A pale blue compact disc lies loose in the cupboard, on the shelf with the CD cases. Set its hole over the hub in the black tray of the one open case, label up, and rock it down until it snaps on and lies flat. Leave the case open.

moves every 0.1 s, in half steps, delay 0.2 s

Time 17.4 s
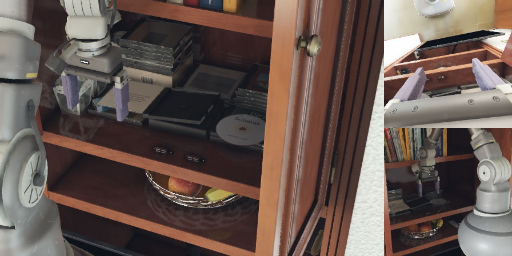C536 R453670501500600500408500539094e450545448

hold
R502500500500496500500
R504502501502492498500
R511506502503482495500
R516512501505470491500
R523516502508458488500
R529520505509448484500
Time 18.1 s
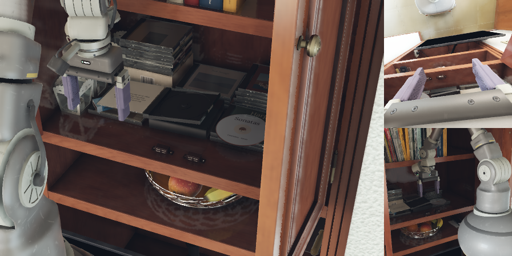C536 R454671502502600501406501533094e450546449

R534520508511442484500
R536522510513438481500
R536522510515436483500
R537522512517436483500
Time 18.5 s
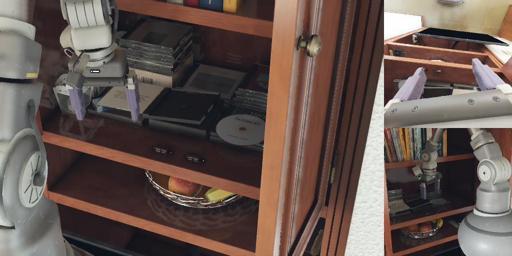C536 R459674503509599509400509502094e450547450

R539522513519438482500
R541522515521440482500
R544522517522440484500
R544522519524442484500
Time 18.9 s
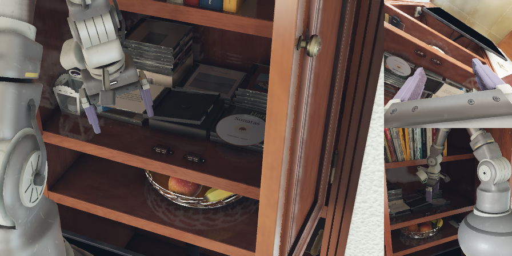C536 R467679505514596526410523462094e449548452

R548522520526442485500
R551522523529444483500
R556522527533446482500
R562522530537448481500
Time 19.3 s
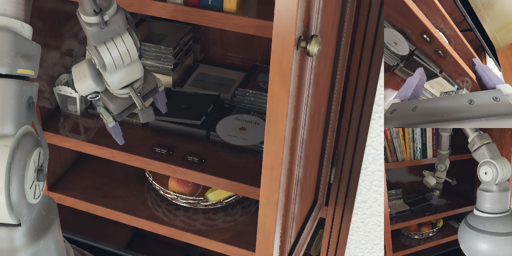C536 R474683508511590542429536440094e446553459

R573524534541454479500
R582526538545460478500
R592528540546472474500
R599528541547484469500
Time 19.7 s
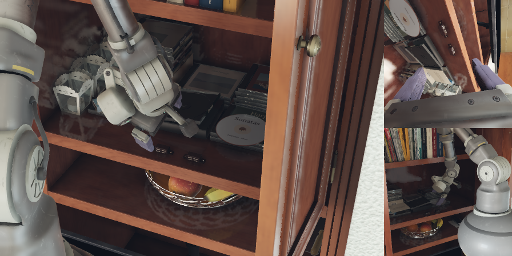C536 R487688514504575566458561433094e451566470

R603528541547498465500
R604528538544512462500
R597526532538522463500
R584524526531528466500
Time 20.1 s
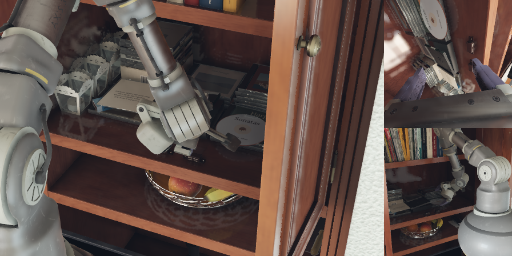C536 R503692521510556582474581447094e460586478

R562518517522528474500
R540512509515522481500
R523506504508516490500
hold
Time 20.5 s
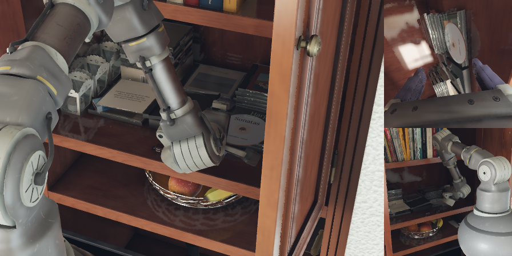C536 R517696525533536587486593466094e462599482

hold
hold
R503504508
R507510517
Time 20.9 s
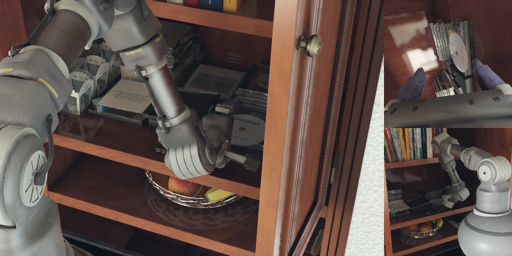C536 R519697525537534586487594468094e462600483

R511516527
R512520532
R514518532
R513514530
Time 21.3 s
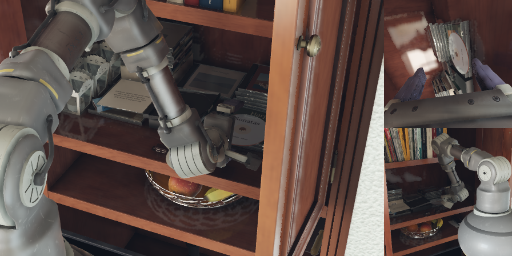C536 R520699529537534586486594468094e463603483

R510508523
R507506515
R503502508
hold
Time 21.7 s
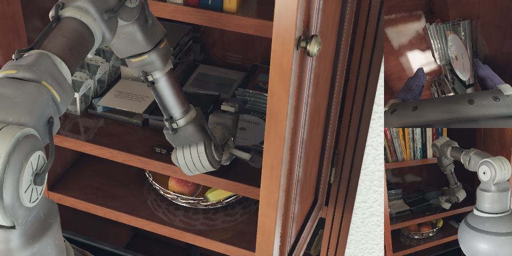C536 R522701534537534586486594468094e463605483

hold
R500498500500500500460
R498498500500500500460
R500500500500500500460
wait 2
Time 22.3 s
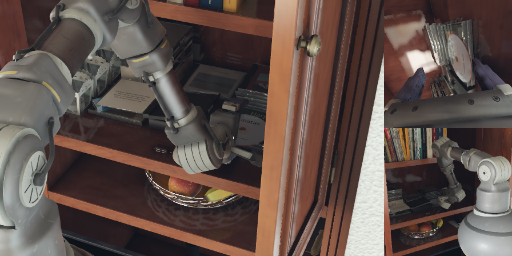C536 R523701534537534586486594468094e463605483

R500498498500500500460
R498498498500500500460
R498498500500500500460
hold
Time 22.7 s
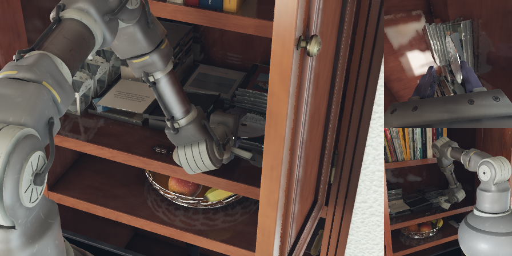C536 R523701534537535586486594468031e463605483

hold
hold
hold
R500488498
R498476500
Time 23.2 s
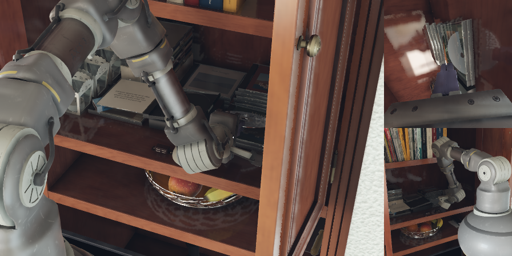C536 R522701535537534586486594468000e463605483

R487454504
R470444513
R442444527
R416458539
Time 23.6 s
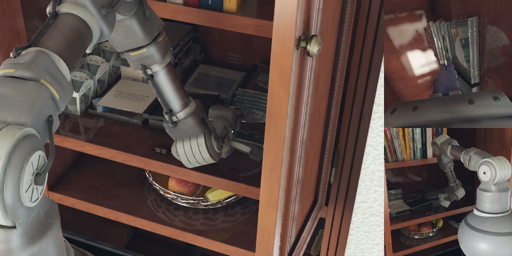C536 R520694536537535586486594468000e461599483

R397476549
R391492550
R395504549
R406512543
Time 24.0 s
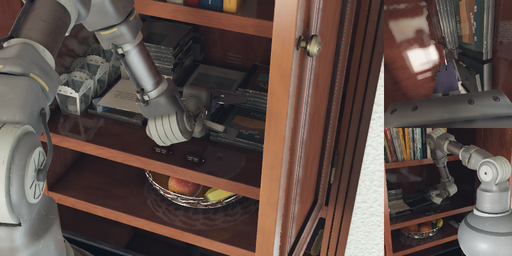C536 R505690543537535586486594468000e449593483

R429514533
R449512521
R473506511
hold
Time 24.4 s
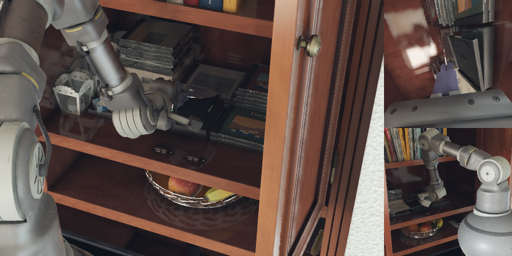C536 R490692550537535586486594468000e439594484

hold
hold
R500510500
R500520500500502500500
R500530500
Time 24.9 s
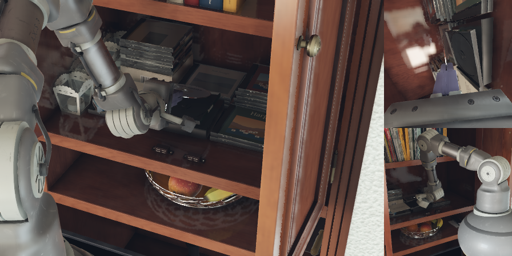C536 R489692550537535586486594468000e438594484

R500532500
R500528500
R500518500502500500520
R500510498
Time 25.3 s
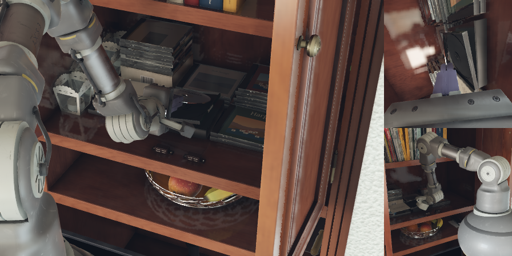C536 R489697550538535586486594468000e438599486

hold
hold
hold
hold
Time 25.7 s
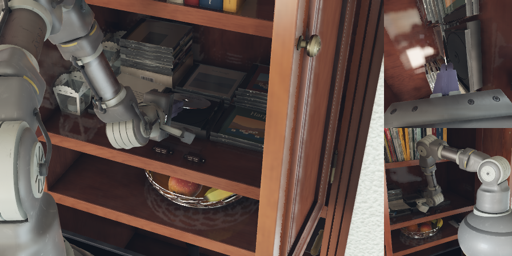C536 R489699550538534586486594469002e438601486

R500500500498500500500
R500502500491500504500
R500504500481500507500
R502508500470500513500
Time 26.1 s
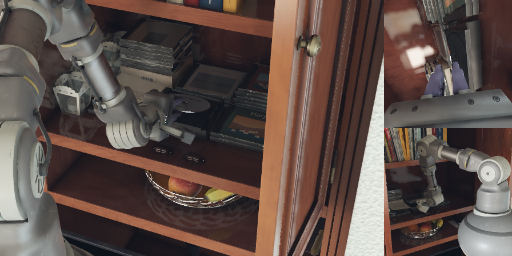C536 R489699550538535586486594468020e438601486

R502510500462500517500
R502512500456500518500
R500510498456500518500
R497508492460500515500
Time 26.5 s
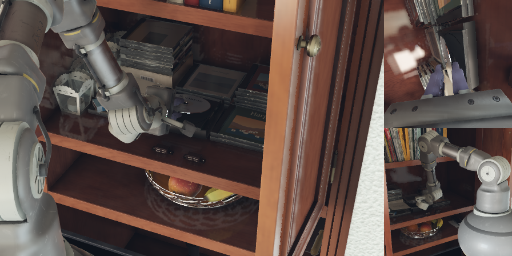C536 R489701551533555577478583450020e441592484

R496506489468500514500
R496504487477500510500
R496506487487500506500
R494504487
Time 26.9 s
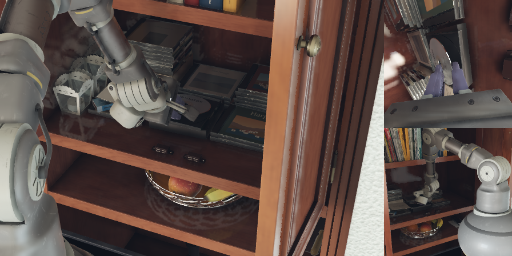C536 R489703549528571564472570435020e446586481

R494506487
R494504489
R496502489
hold
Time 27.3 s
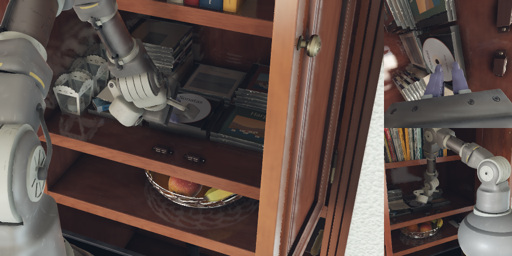C536 R488704547527574561470567432020e447585481

hold
hold
hold
R501496508500500500480
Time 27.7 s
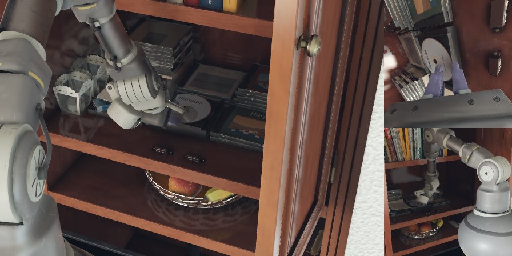C536 R488704546527574561470567432020e446585481

R507490517
R514490534
R520492545
R522500553
R521506551
